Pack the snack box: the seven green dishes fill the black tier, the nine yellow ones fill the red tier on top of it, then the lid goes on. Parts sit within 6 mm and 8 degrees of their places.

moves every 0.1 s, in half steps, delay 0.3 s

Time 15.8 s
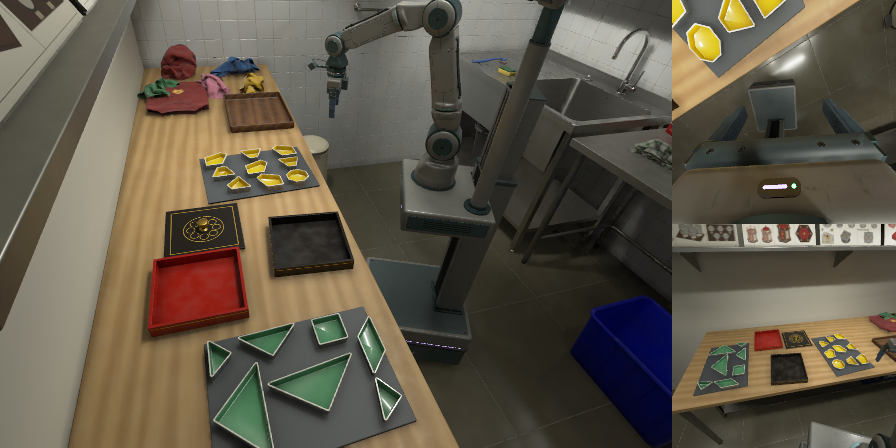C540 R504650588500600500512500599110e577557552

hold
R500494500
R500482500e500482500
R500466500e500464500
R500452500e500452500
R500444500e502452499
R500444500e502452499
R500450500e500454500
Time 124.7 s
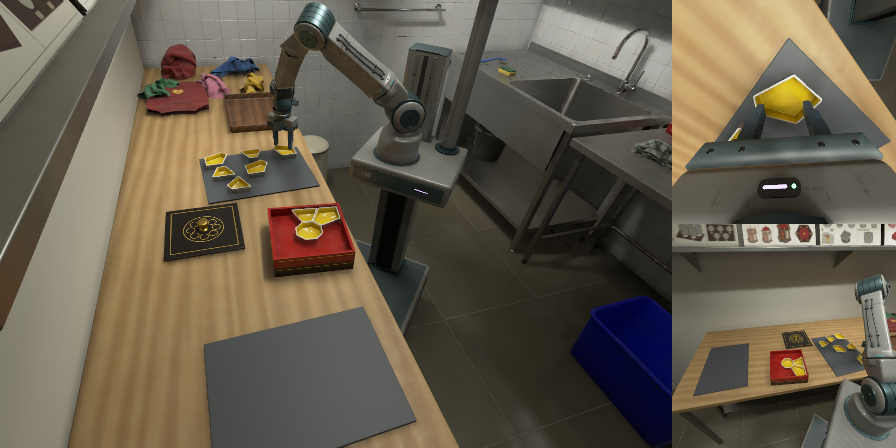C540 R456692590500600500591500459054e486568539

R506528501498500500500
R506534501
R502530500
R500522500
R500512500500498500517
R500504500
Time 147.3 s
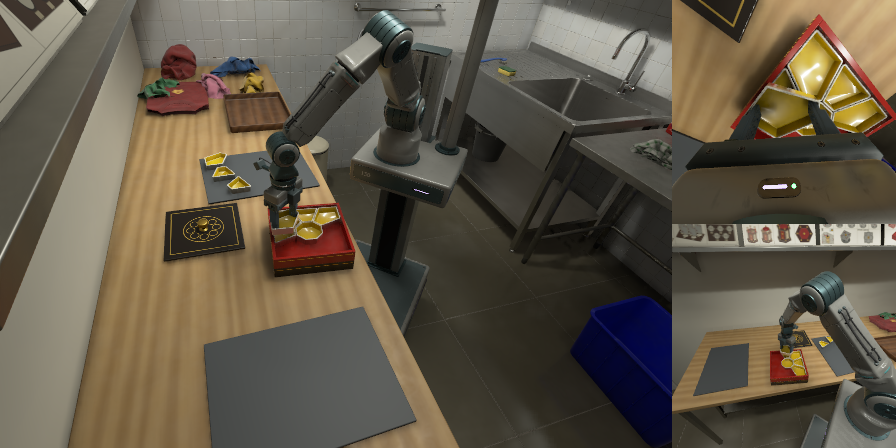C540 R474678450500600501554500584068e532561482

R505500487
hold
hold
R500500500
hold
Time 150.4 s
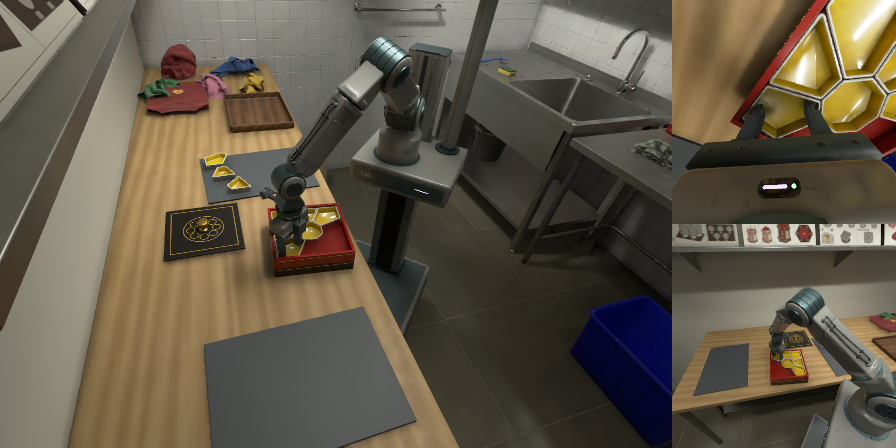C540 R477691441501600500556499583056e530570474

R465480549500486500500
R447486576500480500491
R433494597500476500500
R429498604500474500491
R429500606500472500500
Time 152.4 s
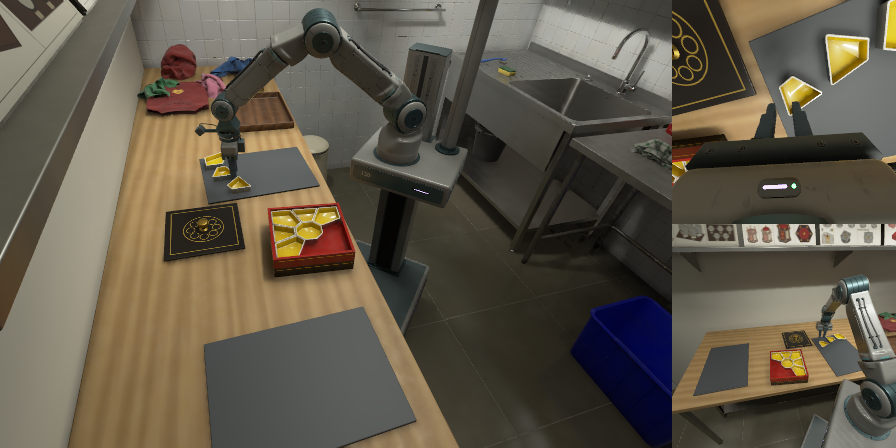C540 R419682525500600500482500598023e487570525

R464532555500486502500
R480518530
R491506510
R497502503
R500500502500500500500
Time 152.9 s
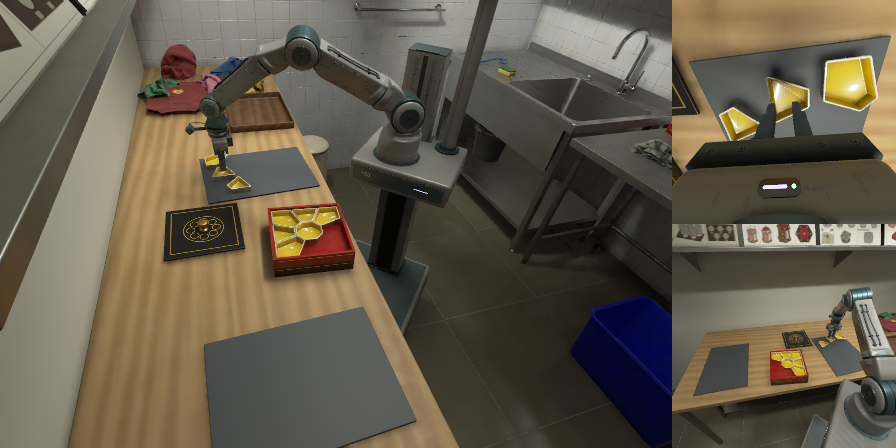C540 R406691545500600500465500594023e477583536

R500500500
hold
hold
R500512498
R499524496500498498500
R499534496
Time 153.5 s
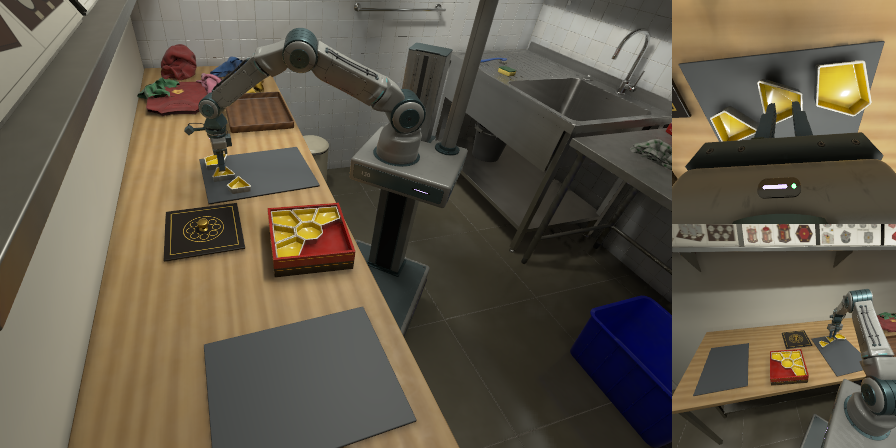C540 R405692545500600500465500594023e477583536

R500530498
R502522500
R500512500500500500516
hold
hold
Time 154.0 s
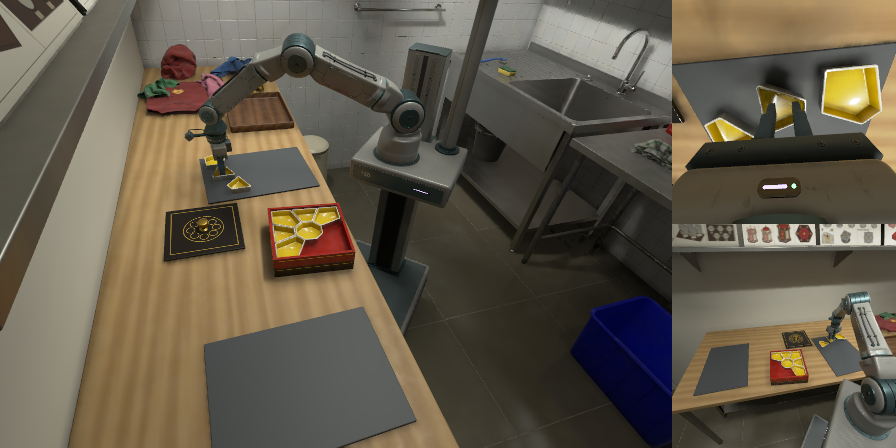C540 R405698545501600500464500593023e475587536

hold
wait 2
R500474500500500500506
R502448499
R508424492
R520422478500502500500
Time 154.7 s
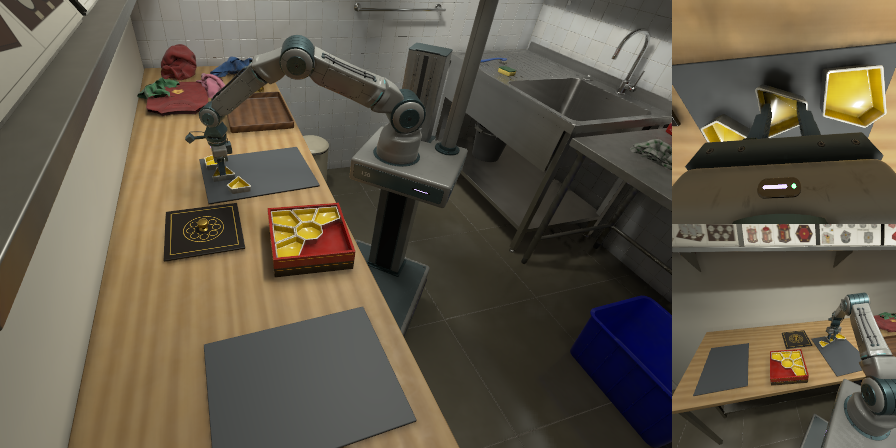C540 R405698545501600501464500593036e475587536

R541426450e546432462
R564436423500504500500
R581452404500504500500
R586468399500504500500
R587486398500504500500
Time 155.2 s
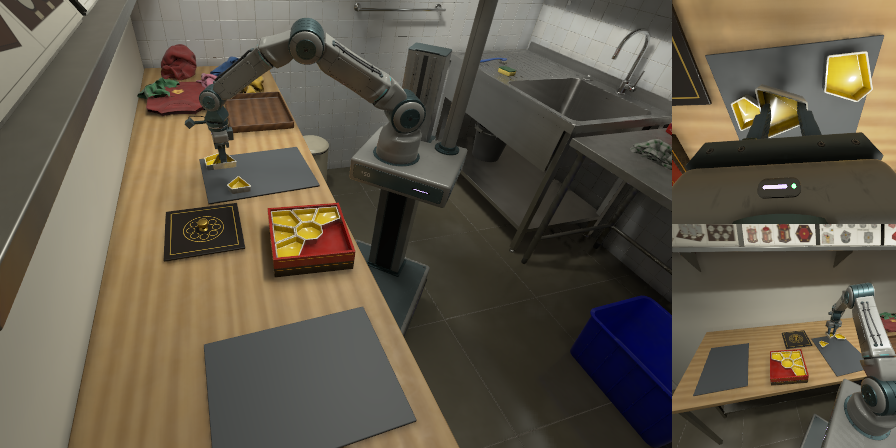C540 R412680536501600500466500594037e485572530

R588494394500504500500
R588500394500504500500
R587500396498506500500
R587500398
R587498396500504498500
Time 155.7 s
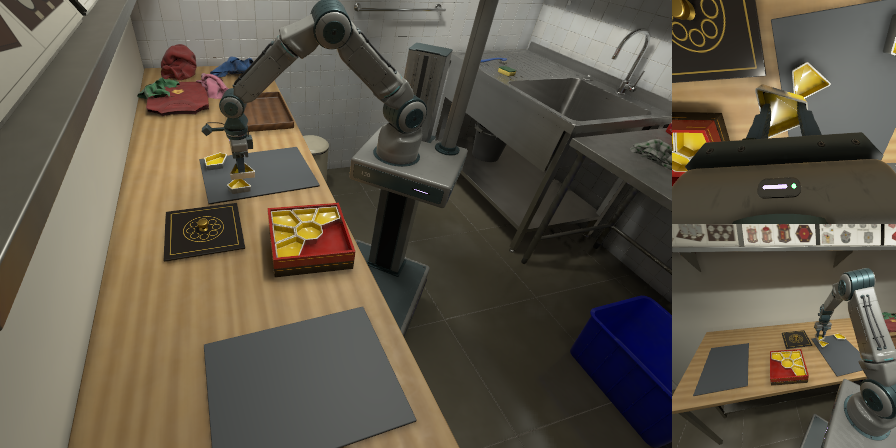C540 R434676510500600501469499595037e500559516

R589500396500504500500
R589500396500506500500
R589500398
R587500396498504500500
R587500396498504500500
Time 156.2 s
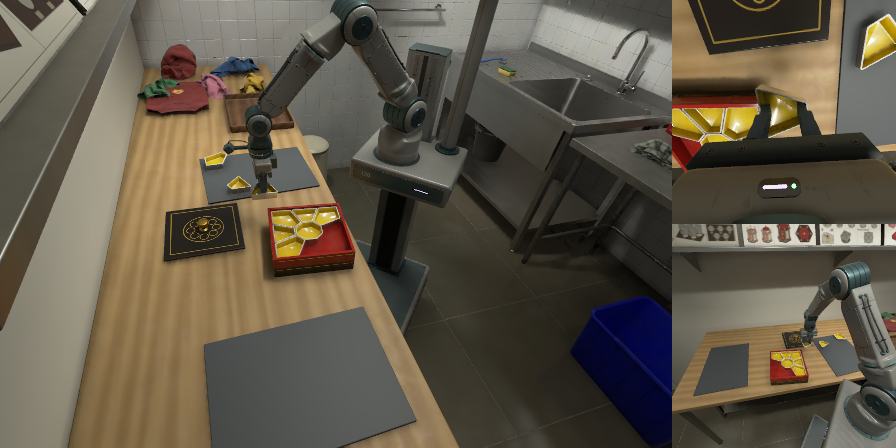C540 R456676485500600501474499596037e514554505

R587502396500506500500
R587504396500504500500
R587510398500504500500
R580512406498504500500
R568512422
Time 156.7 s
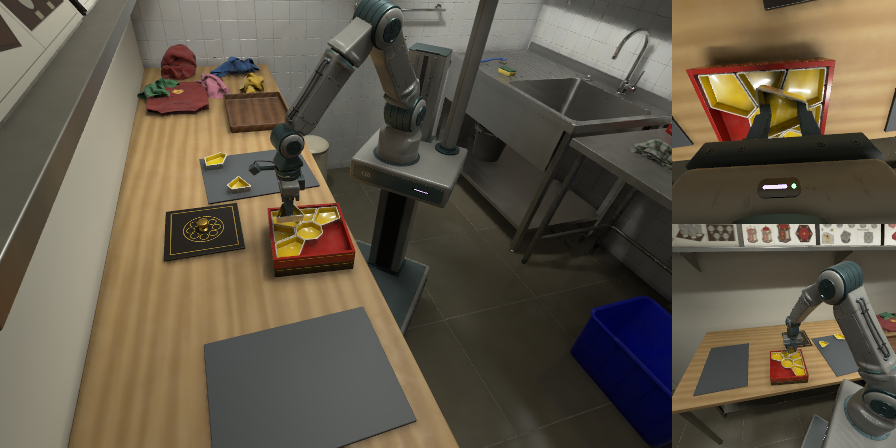C540 R476676462500600501477499597037e525553496

R546508445498502500500
R524504471
R509500490
R503500497
hold
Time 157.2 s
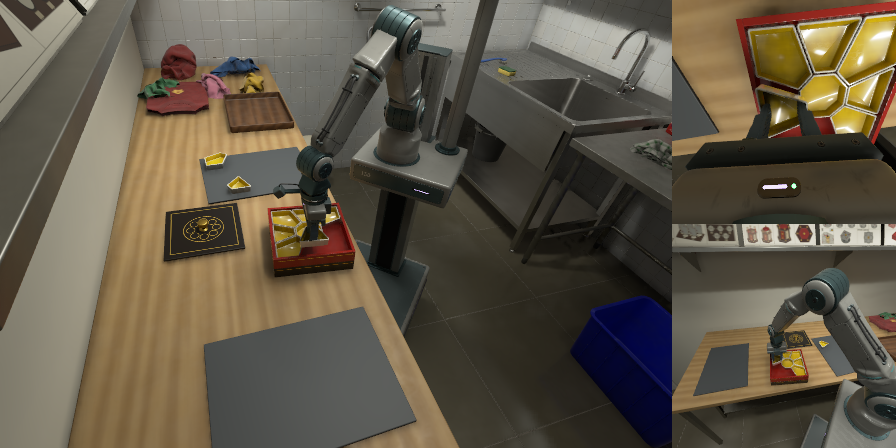C540 R493679442500600500480500598037e536556485

hold
hold
R496514499502500499500
R497528497
R497538497502500499500
R498538500
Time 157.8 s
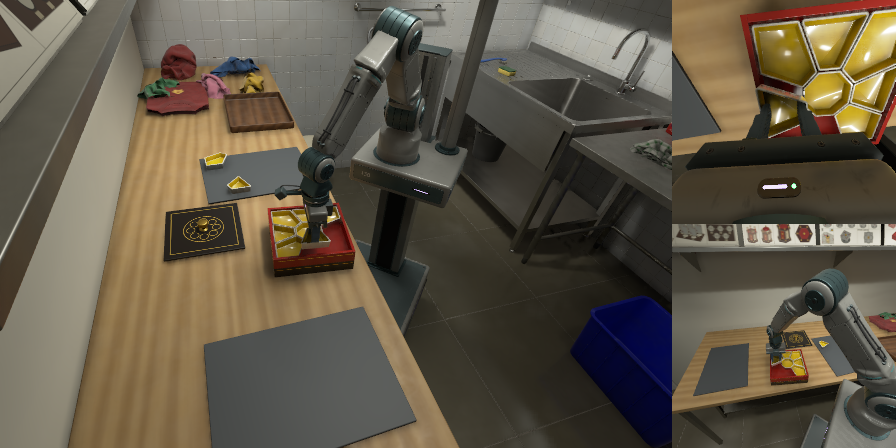C540 R493679442500600500480500598037e536556485

R500534502
R500530500
R500522500
R500514500
R500508500
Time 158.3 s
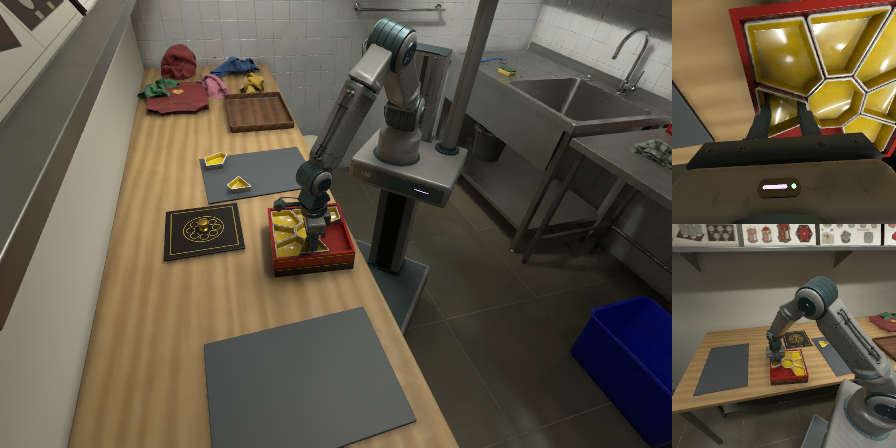C540 R493689441501600501480499598037e532562480

R500506500
hold
hold
R500506500502500500490
R500506500502500500490
R500504500500500500497
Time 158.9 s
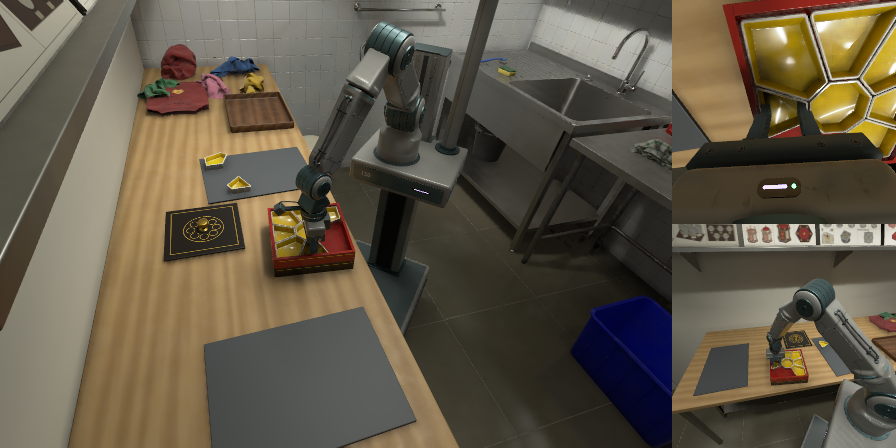C540 R493690441501600501480499598037e532563480

hold
hold
hold
R500472500
R500448502
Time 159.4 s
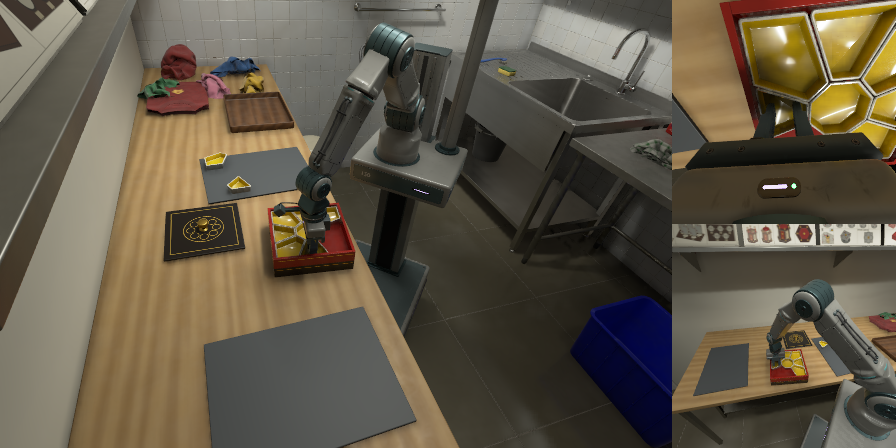C540 R493691441501600502480499598024e532564479

R494446509500502500500
R484466523500504500500
R459480550500508500500
R438486576500510500508
R425492597500514500500
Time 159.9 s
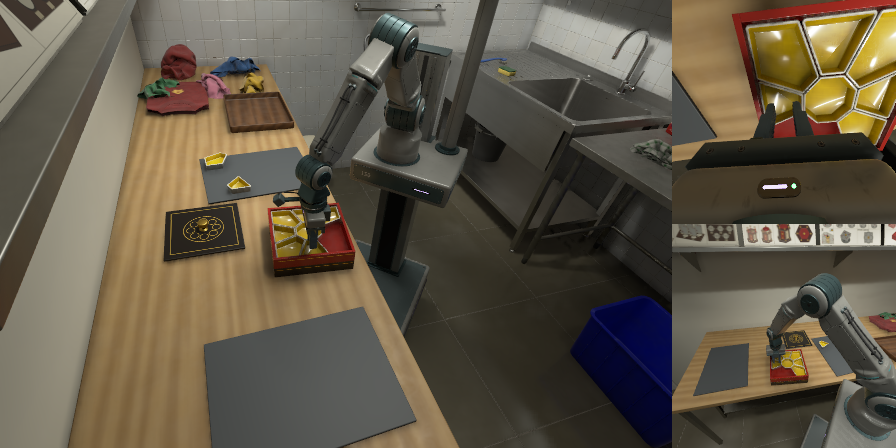C540 R492682443501600501481499598024e533559484

R420498602500514500508
R417500605500514500500
R419500606500514500507
R419500606500516500500
R419500604501516502508
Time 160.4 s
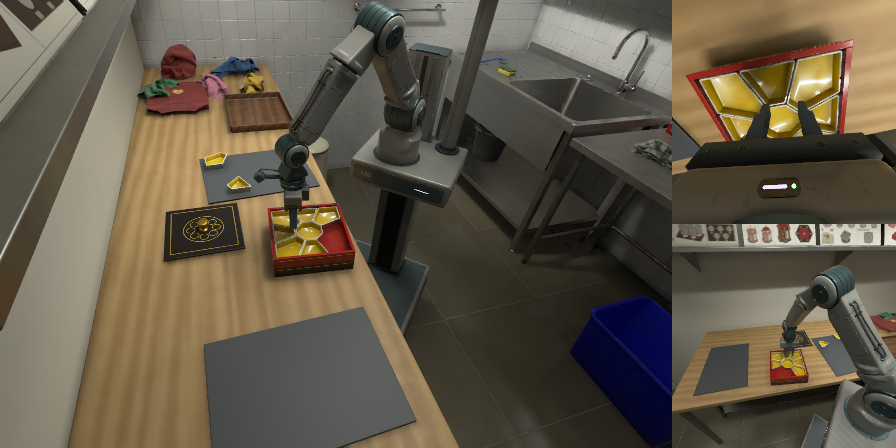C540 R474681465501600501492499600039e523556494

R417500603501516502500
R417500603500514500500
R419500606500514500500
R417500605500514500500
R419500604500514500500
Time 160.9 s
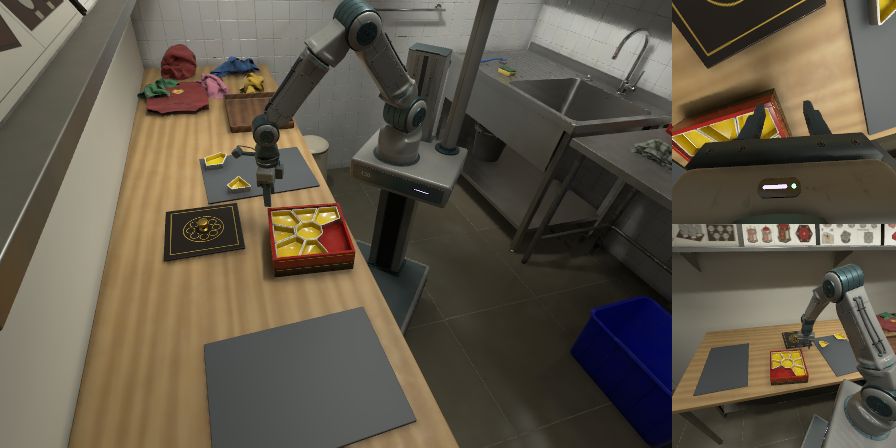C540 R453681491501600501505499600054e510557504

R419500606500516500500
R419500606500516502500
R419500606500516502500
R419500604500514502500
R417500603502514500500
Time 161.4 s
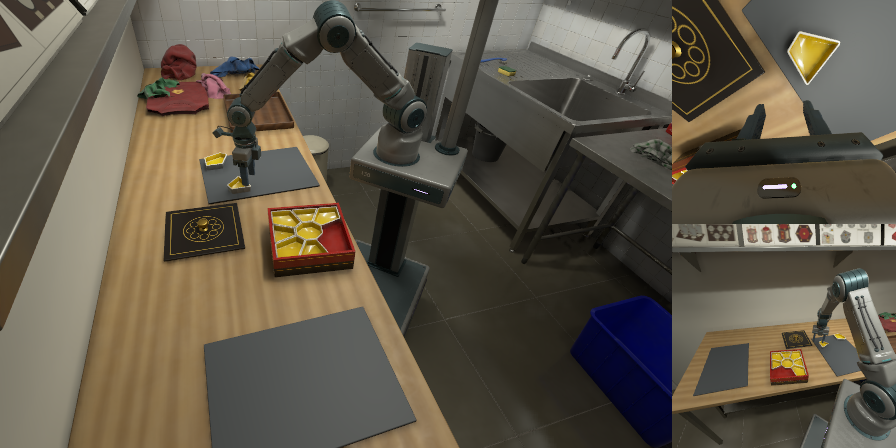C540 R432681517501600500518499598054e497562516

R419504604502514500500
R419510604500514502500
R419522606500516502500
R419534604500516502500
R426544593500514500500
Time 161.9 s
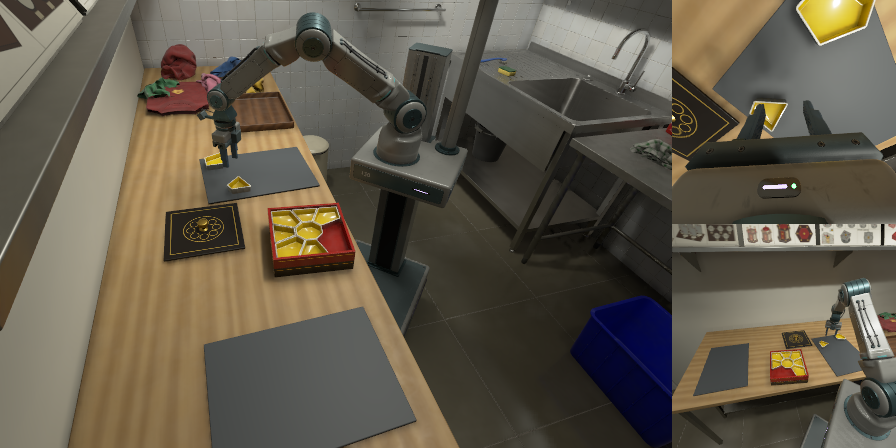C540 R412681543501600500530499595054e483574528

R437544579500510502500
R458532554500508502500
R476518529
R491506510
hold
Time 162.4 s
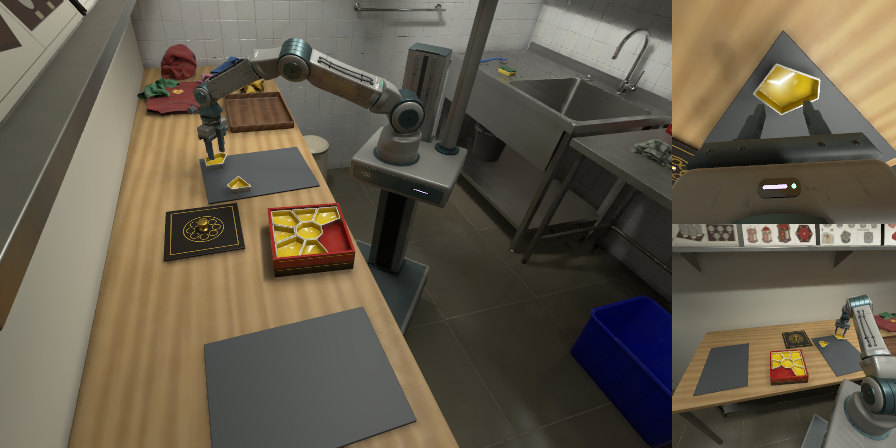C540 R395691565500600500540500592054e471594543

hold
hold
hold
R500514500
R500526500500500498500
R500534500
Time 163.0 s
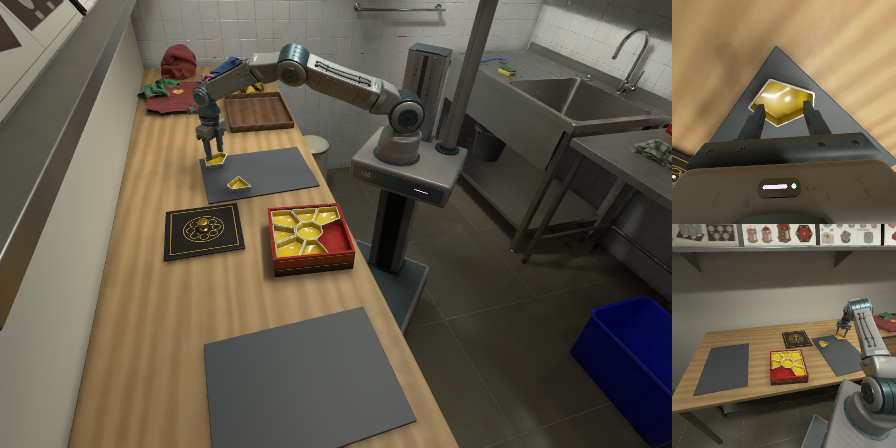C540 R394692566500600500541500591054e471596544

R500530500
R502522500
R502512500500500500516
R500506500
hold
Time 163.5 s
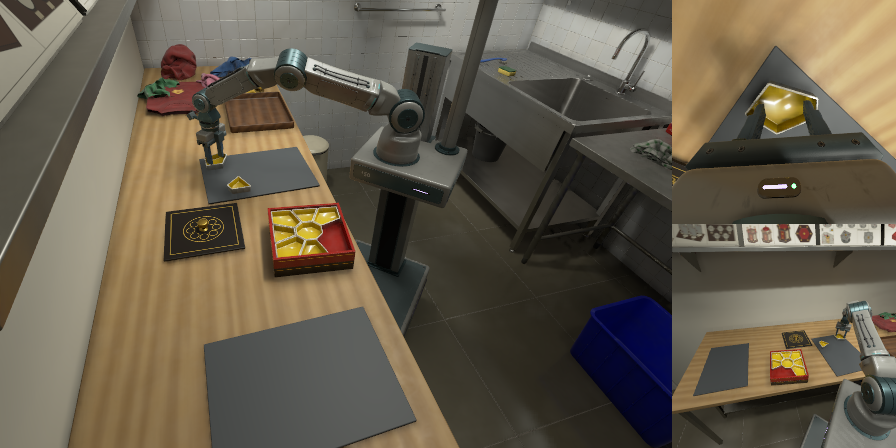C540 R394698566501600500541500591054e469601544

R500502500
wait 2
R500476500500500500506
R502448499
R508424492500496502500
R520420478500492500500
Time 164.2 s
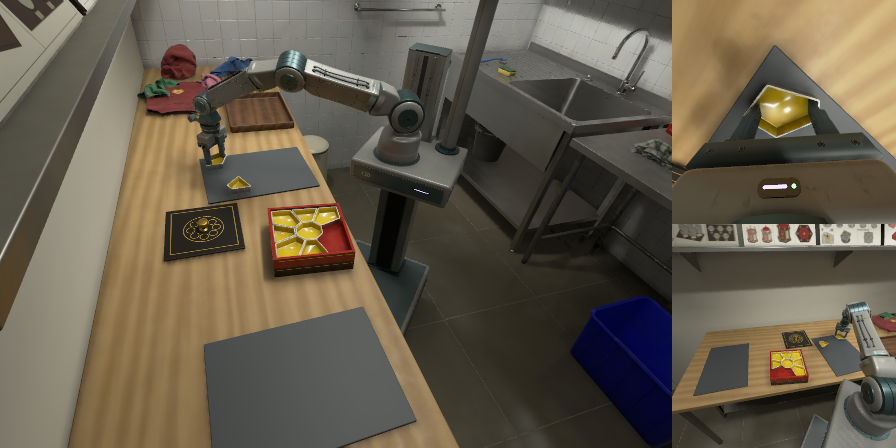C540 R394699566501600500541500591068e469601544

R542426453500484500500
R567436428500476500500e553400443
R586452408500470500500
R594468401500468500500
R594486399500466498500
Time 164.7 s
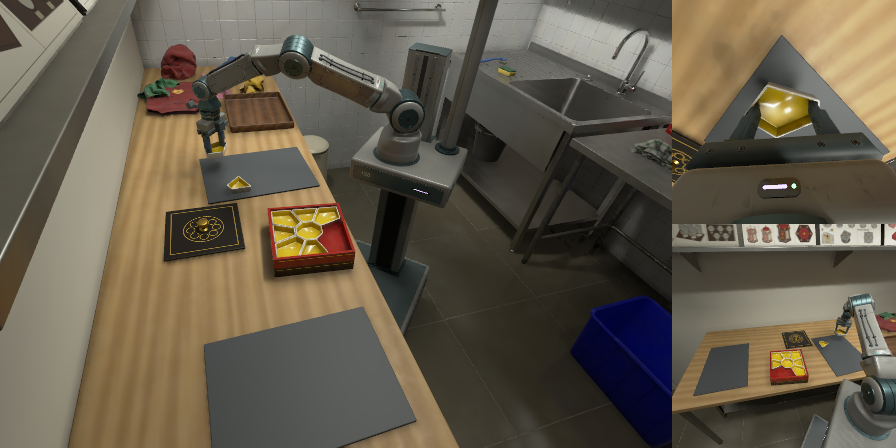C540 R400682560500600500534500594069e478581537

R594496399500466498500
R594500399500466498500
R594500399500466498500
R594498401500466500500
R594498399498466500500
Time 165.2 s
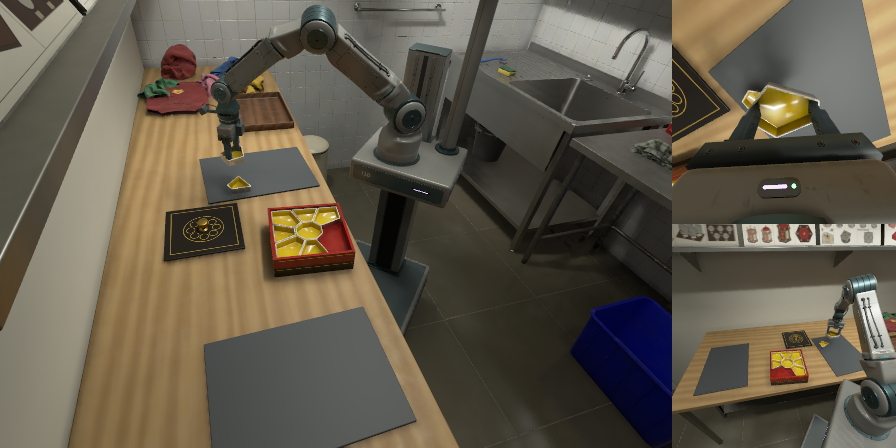C540 R420676538500600500509500600069e491565527

R594500399498468500500
R594500399500468498500
R594500399500466498500
R594498399500466500500
R594500401500466500500
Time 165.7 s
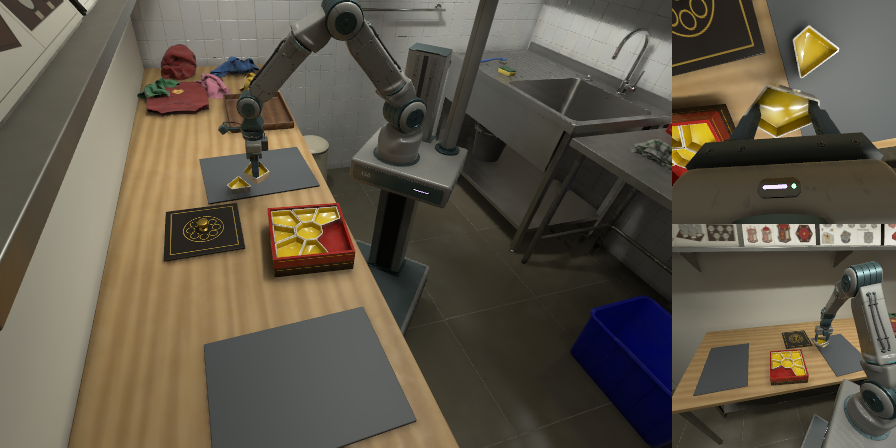C540 R447676511500600500477500597069e508553516

R594500399500468500500
R594500399500466498500
R592500399498466500500
R594500401498466500500
R594502399500468500500
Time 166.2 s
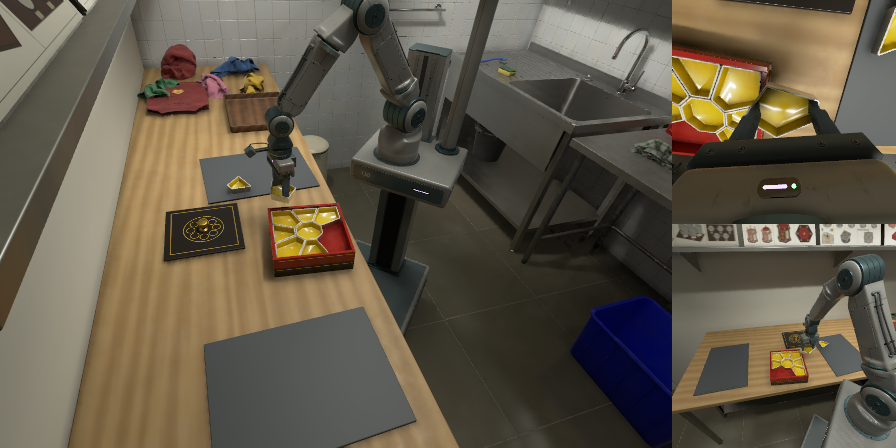C540 R470676486500600501450499587069e521548508

R594506399500468500500
R592510401500468500500
R584510409498470500500
R572510423500474500500
R550508448500482500500
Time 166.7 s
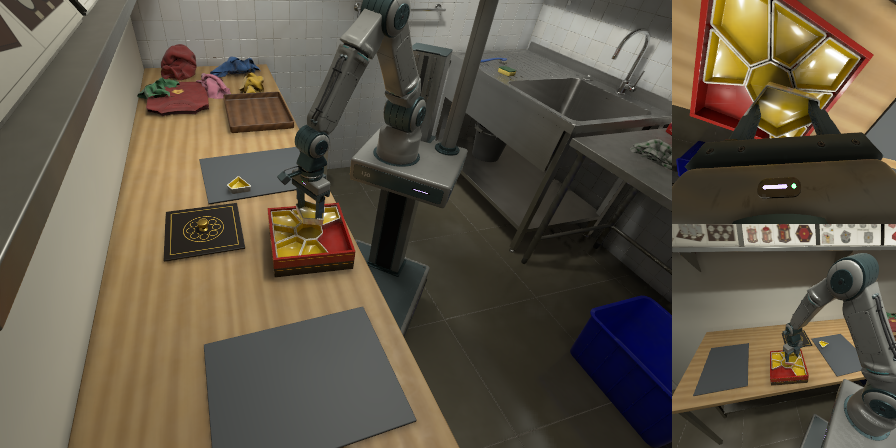C540 R494677461500600500427499569069e532549498

R527504472500490500500
R508502492499496498500
R502500499
R500500500
hold
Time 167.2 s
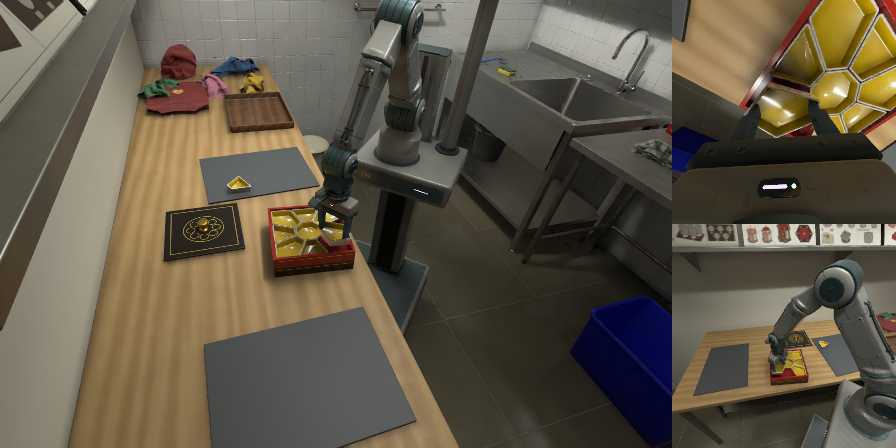C540 R508679447499600501417499555069e537551493

hold
hold
R500510500502500500500
R502520499
R500532498
R500534498
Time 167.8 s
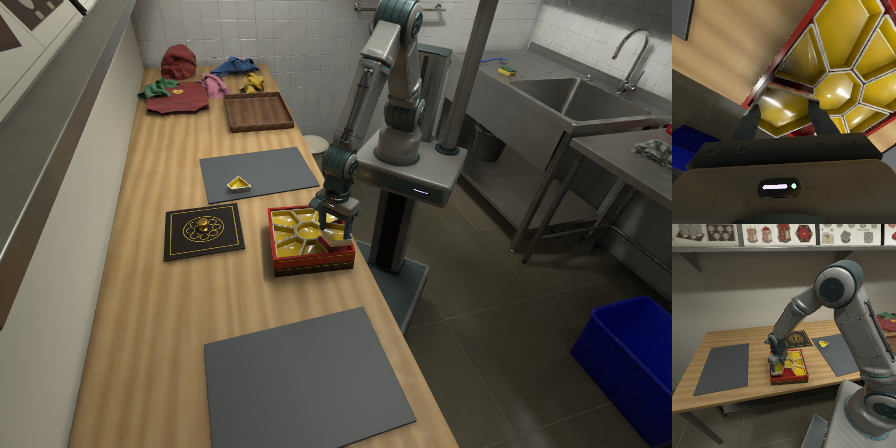C540 R508679447500600500417500555069e536551492

R500534502
R500530500
R500522500
R500514500
R500508500
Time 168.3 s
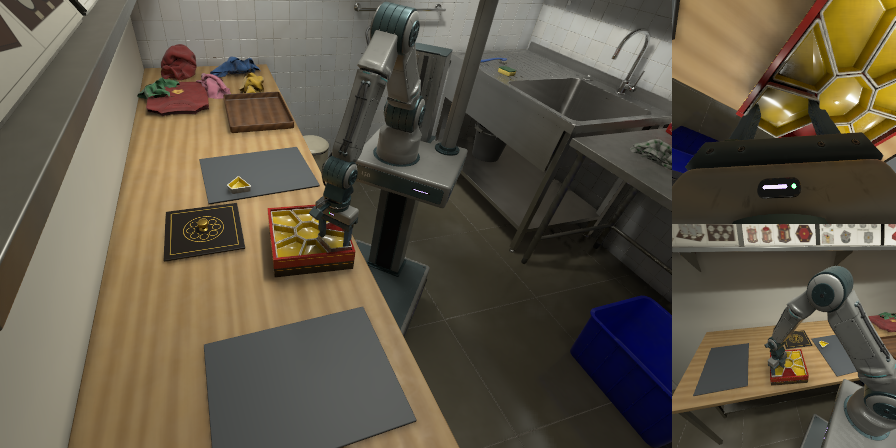C540 R508687447500600501417500555069e534556487

hold
R500502500
hold
R500502500500500500490
R500502500500500500490
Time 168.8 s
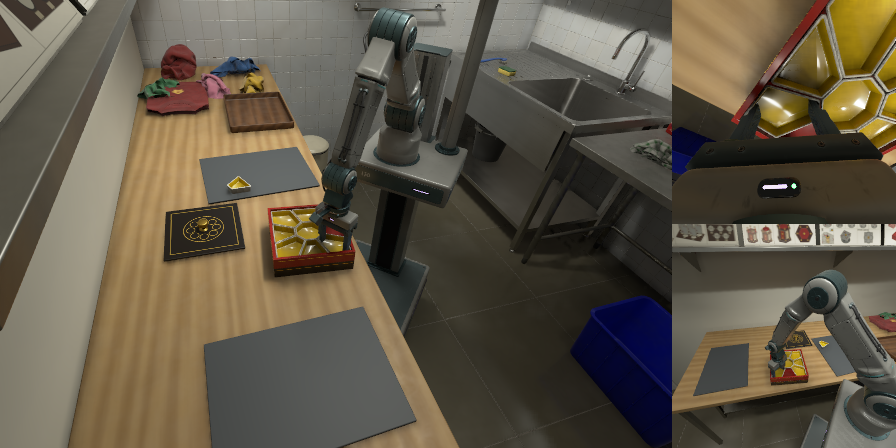C540 R508690447500600501417500555069e533557486

R500502500500500500490
R500500500500500500497
hold
hold
hold
hold
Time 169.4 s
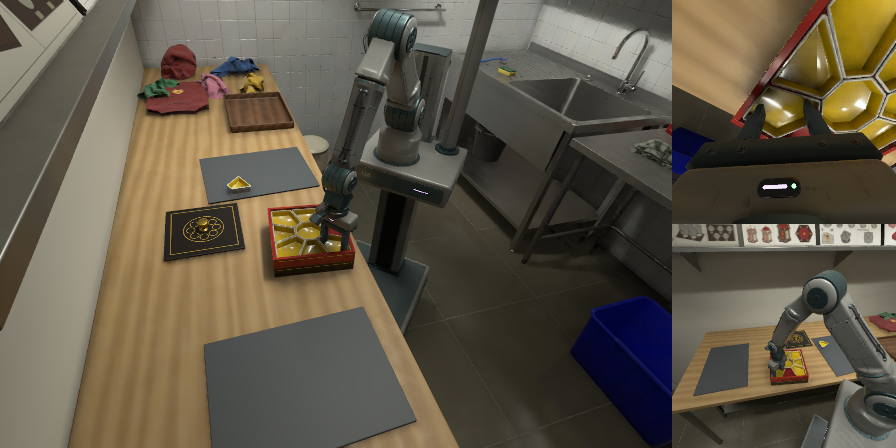C540 R508690447500600501417499555056e533557486

R500474500
R498452501
R492450508500498500500
R481466520500492500500
R455480541502480500500
R431488565502470500492
R412494582500462498500
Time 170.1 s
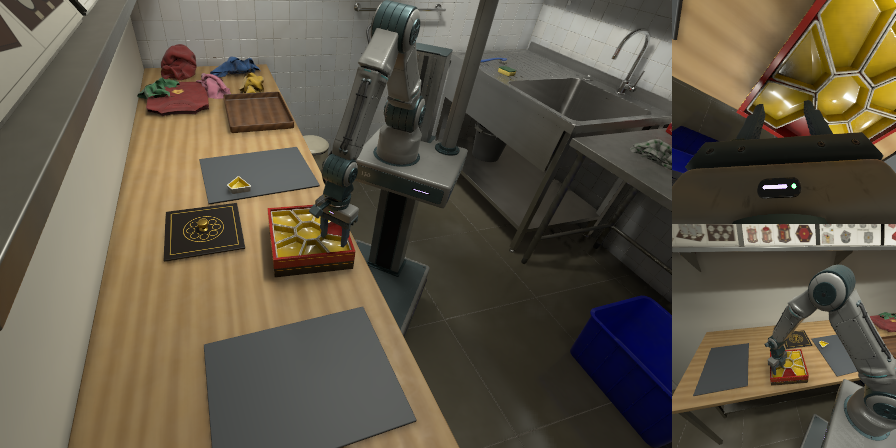C540 R507683448500600501416500554056e534552491

R405498586500458498483
R405500588500458500500
R406500588500458500492
R406498590500458500500
R404500590500458500491
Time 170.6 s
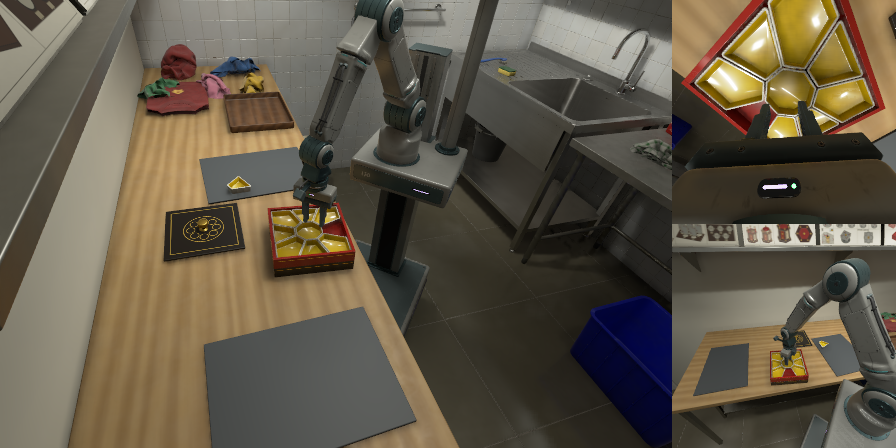C540 R488680465500600501404500528039e521550504

R405500588500458500500
R405500588500456500500
R405498588500456500500
R405500588500458500500
R405504588500458502500
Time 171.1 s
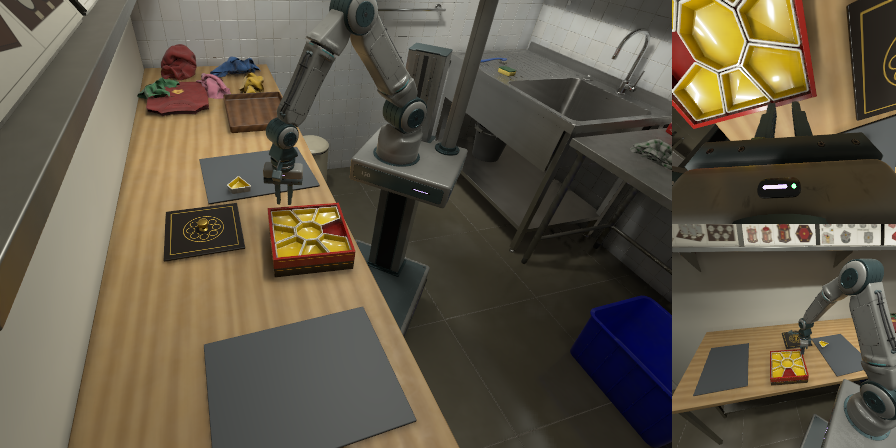C540 R464680487500600501400500492022e507553519

R405510588500458502500
R406524588500458500500
R407538586500458500500
R415546580500462500500
R428544569500468502500
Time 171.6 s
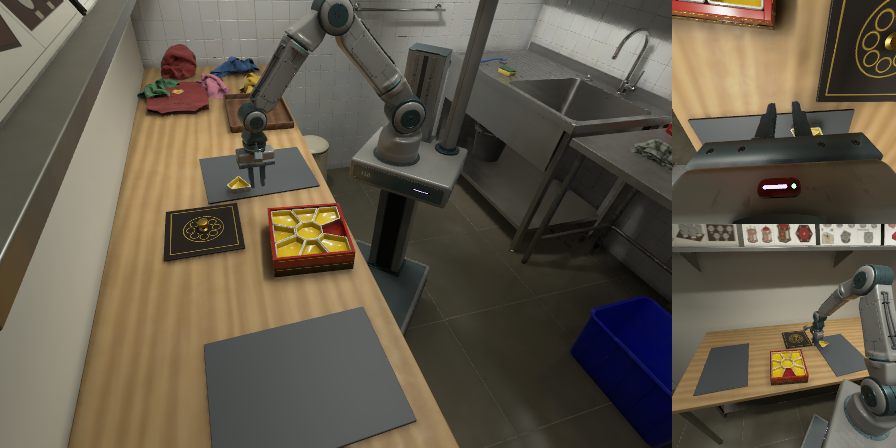C540 R440681508500600500410500456022e494560535

R452532546501478502500
R473518524500488502500
R490506508
R498502501500498500500
hold
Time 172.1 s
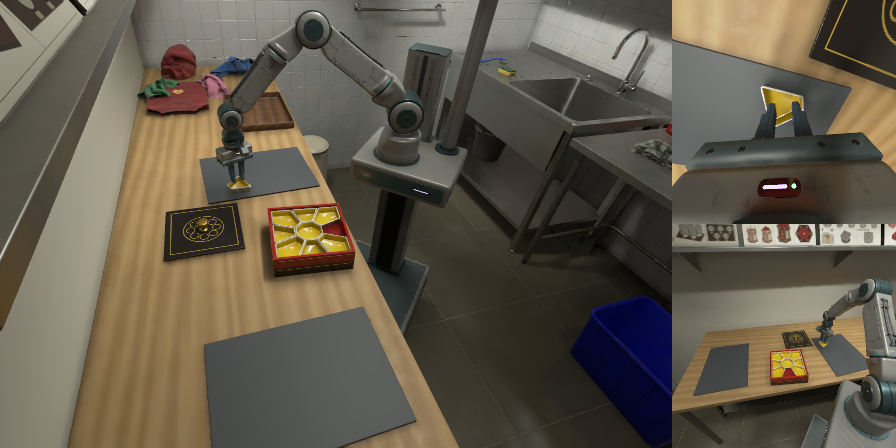C540 R423691525500600500426500433022e483572545

hold
hold
hold
R503512497
R505526495500500502500
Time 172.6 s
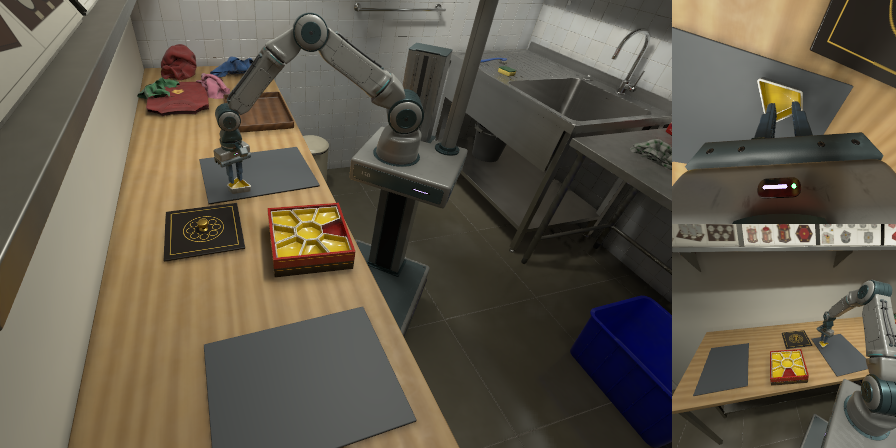C540 R422692525500600500427500432022e483573546

R505534497
R502530499
R502522500
R500514500500500500517
hold
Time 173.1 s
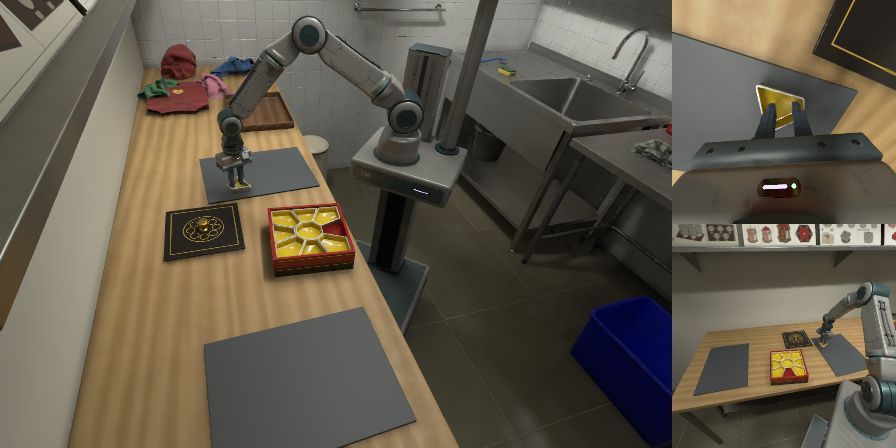C540 R423696525499600500427499432022e482574545

hold
hold
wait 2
R502474500502500500506
R502448500
R510424494500502500500
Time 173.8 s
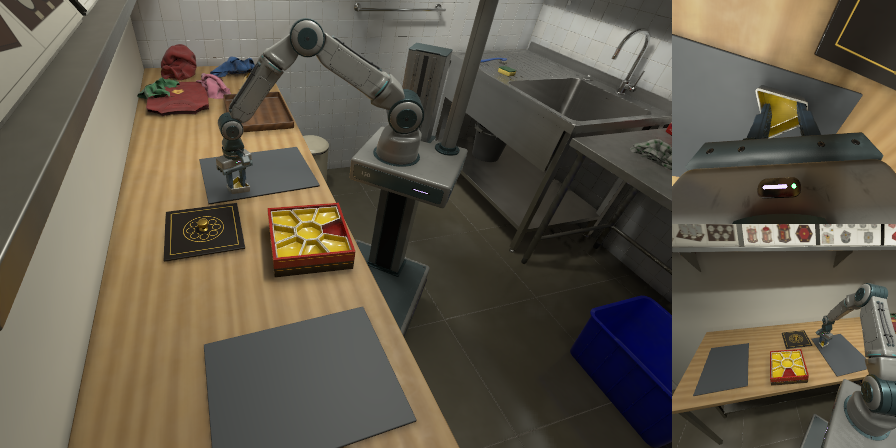C540 R423699525499600500427499432036e480576545

R523422483500506500500
R549426460500510500500
R576436440500514500500
R596452427499516498500
R603470422499518498500
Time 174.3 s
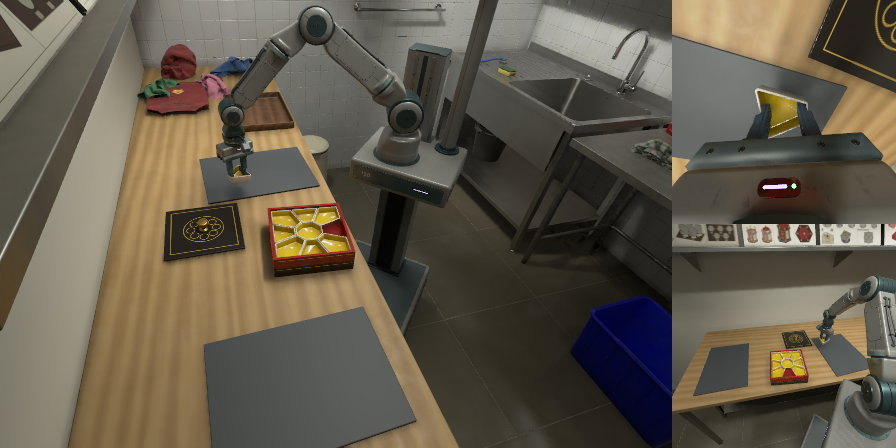C540 R427683521499600500424499435037e489565543

R604486420500518498500
R606496421500520500500
R606498421500520500500
R605500423499520498500
R604500420499518498500
